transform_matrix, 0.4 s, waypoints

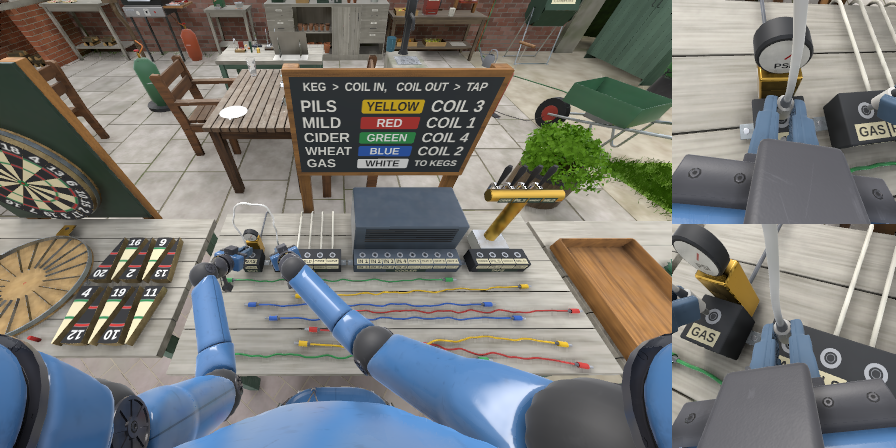R 612 211 108, 70 39 -60, 49 -87 0, 15. L 610 339 108, 77 -21 -60, -25 -97 0, 15. Base. Head 0 50. Camera 107 0 877, 64 0 -77, 0 -100 0
right matrix: 0.526 0.486 0.698 0.612 0.292 -0.874 0.389 0.211 0.799 -0.001 -0.602 0.108; gripper: 0.015
left matrix: 0.580 -0.255 0.774 0.610 -0.151 -0.967 -0.205 0.339 0.800 0.003 -0.599 0.108; gripper: 0.015
base: 0.000 0.000 0.000
head: -0.001 0.880

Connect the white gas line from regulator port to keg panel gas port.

right matrix: 0.520 0.486 0.703 0.612 0.285 -0.874 0.393 0.209 0.805 -0.004 -0.593 0.102; gripper: 0.000
left matrix: 0.579 -0.243 0.778 0.610 -0.145 -0.970 -0.195 0.336 0.802 0.000 -0.597 0.102; gripper: 0.000
head: 0.000 0.880
